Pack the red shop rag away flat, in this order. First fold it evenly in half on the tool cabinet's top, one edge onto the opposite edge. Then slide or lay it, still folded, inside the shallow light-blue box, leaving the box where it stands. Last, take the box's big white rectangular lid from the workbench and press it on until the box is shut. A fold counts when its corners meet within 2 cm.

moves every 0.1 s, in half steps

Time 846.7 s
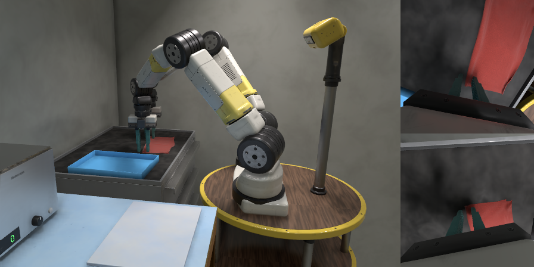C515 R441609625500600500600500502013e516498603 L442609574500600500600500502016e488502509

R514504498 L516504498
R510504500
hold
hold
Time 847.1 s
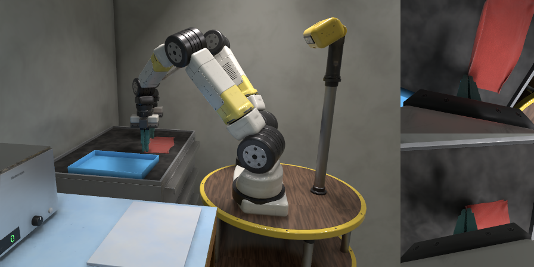C515 R443609625500600499600500502002e517497602 L444609574500600500600500502002e489501509

R506498500 L506500496
R510474500 L510476496
R510446498 L514446498500500498500
R508424498502494500500 L520424498500492494500
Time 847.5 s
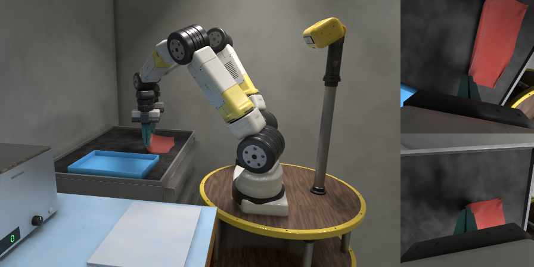C515 R444601625500600499600500503002e520495601 L446601574501600501600499503002e491499507

R502416496500484500500 L528418498500484492500
R492420494500474500500 L536420500502476492500
R484426494500468500500 L542426500502468492500
R480430484500466500500 L540430496502466492500
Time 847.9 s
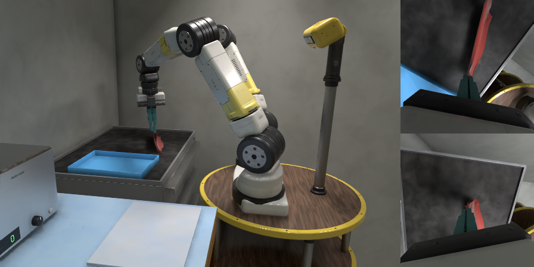C515 R442584624500600499597500523002e523492599 L454584574507600503597493523002e498493504

R476434472500466500500 L536434490502466492500
R470442454502464500500 L526444474502464492500
R461454436500464500500 L518456462502464492500
R455472424500466500500 L512472454504466492500
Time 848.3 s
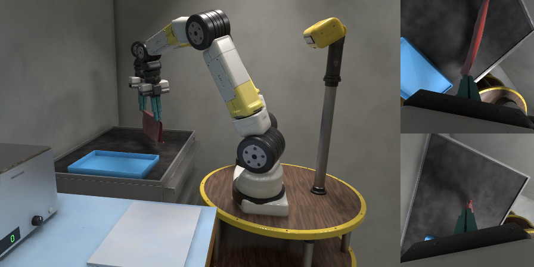C515 R434572613500600499587500549002e521493597 L458573568511599507587487548002e506488498

R451488418500466500500 L508488450504466492500
R451500414500464500500 L502498450504464492500
R453502414500464502500 L500502452506464494500
R455504412500466502500 L500504454506466496500
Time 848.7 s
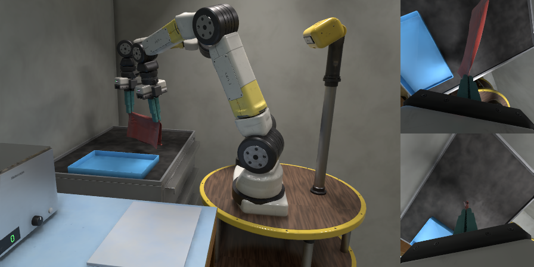C515 R423572594501600500571500570002e512496593 L458572558513598515570480569002e511484490

R455504410500466502500 L498502456504466496500
R455504408500464502500 L496504458506466494500
R457504408500464500500 L494504458506466494500
R461504406500466500500 L494504460506464496500
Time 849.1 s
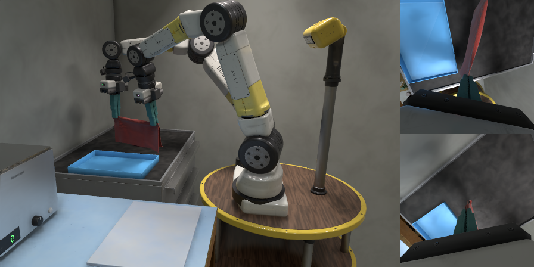C515 R412573574501600500549500587002e501501587 L457573549512597522548475584002e516482484

R463504406500466502500 L492504460506464498500
R463502406500466502500 L490504462506466498500
R465504408500466500500 L488502462504466498500
R471504418500472500500 L486504464502472500500
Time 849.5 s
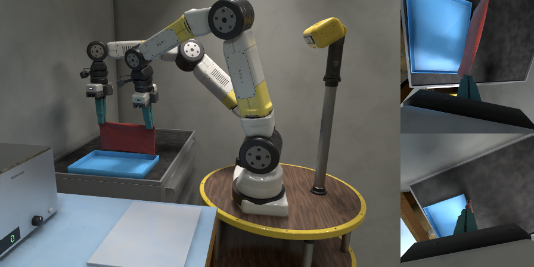C515 R404575553501600500525499597002e490509577 L453575540506596529524471592002e521481479

R479502432500480502500 L488502468500480500500
R490500460500488502500 L494500480500488500500
R496500484
R500500498498498500500 L502500500
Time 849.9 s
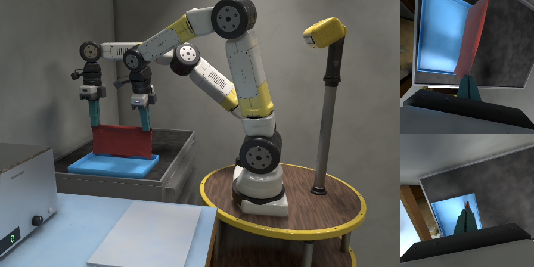C515 R401575546501600500518500598002e486512571 L452575537504595529517470594002e523481478

hold
hold
L504498500
hold
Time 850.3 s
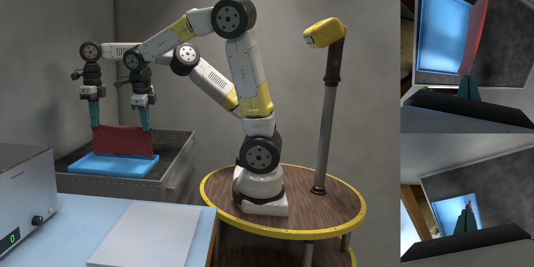C515 R401575546501600500518500598002e485513572 L452575537504596529517470594002e523481478

hold
R502498500
R500508494 L502510494
R498532482 L500532482
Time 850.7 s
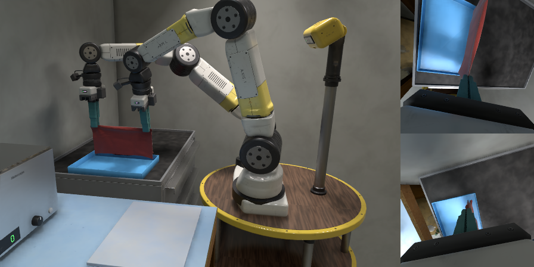C515 R401577545501600500518500598002e485513571 L451577536504596529518470594002e523481478

R496552470 L496552468
R496560458 L496562456
R494562450500500502500 L496564450
R492560446 L494560446
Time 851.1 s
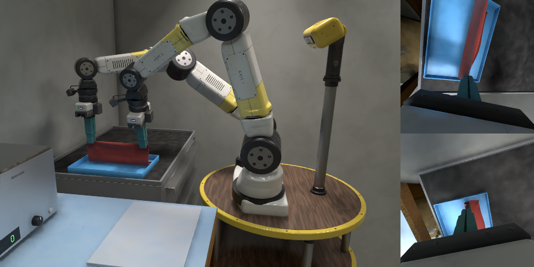C515 R399591535501600500518500598002e482517568 L450591526504595530518470594002e519482477

R492556444 L492556442
R492554442 L492556440
R494548446 L494550444
R494540454 L496540452
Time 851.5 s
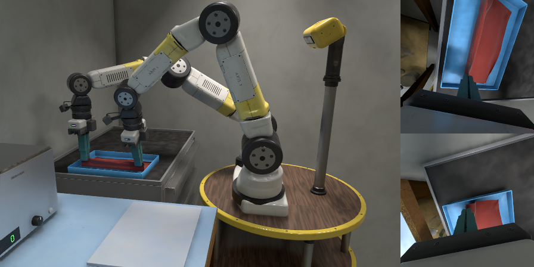C515 R397602523501600500518500598002e477523561 L447602514504595530517470594002e513484474

R496526468500500502528 L498528466498500500528
R500510486
L502500498
hold
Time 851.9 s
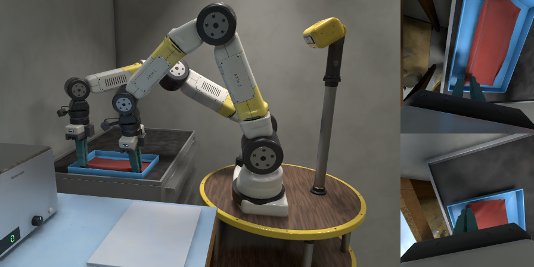C515 R397605520500600500518500598014e476526558 L447605510504596529518471594027e511485473

R502498502
L502498502
hold
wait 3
R504498504 L504498504
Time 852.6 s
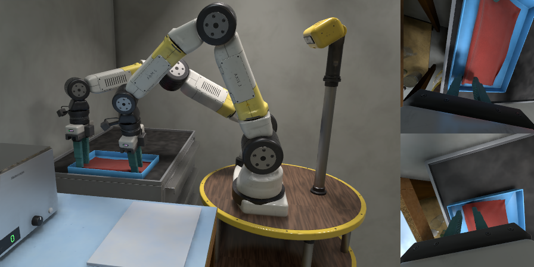C515 R396605520500600500518500598030e476526558 L447605510504596529518471594030e511485473

hold
hold
hold
R514470492 L512470492
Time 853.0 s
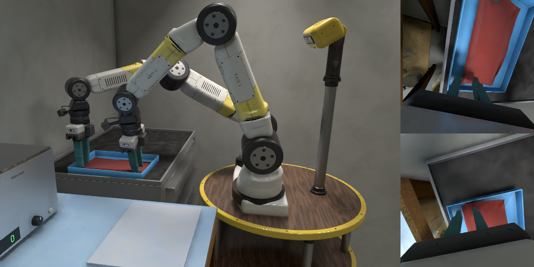C515 R397604520500600500518500598030e476525558 L447604511505596529518471594030e512485473

R526442480 L526442478
R542436458498500500500 L546438458498498500500
R554450442496500500500 L562452442496498500500
R559466430496498500500 L571466431494500500500
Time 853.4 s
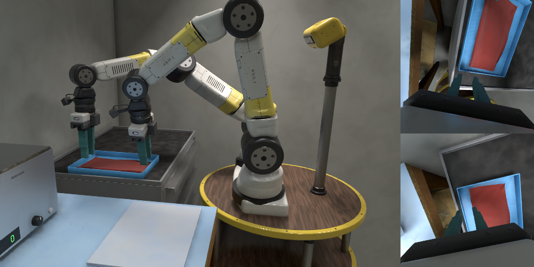C515 R406592509500600498518502598030e481517556 L458592500503596527517473595030e527480470

R563476423496498500496 L573478427492500500513
R563486421494500500500 L571488423490500500500
R561492420494500500492 L571494419490500500525
R559496418496500502500 L569498417492500500500
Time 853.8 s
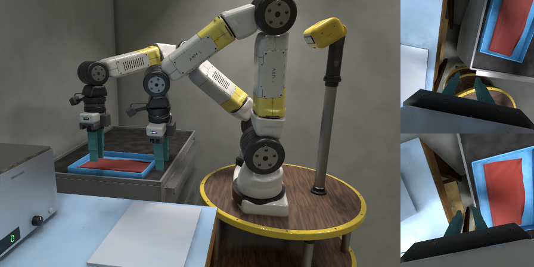C515 R419590491499600495517505598022e487511552 L473590482502598521517479596053e546478468

R557500416496500502489 L565500417492500500525
R555504414494500500500 L563504415490500500500
R553506414494498500496 L561508414490500500513
R551510412494498500500 L557512412492500500500
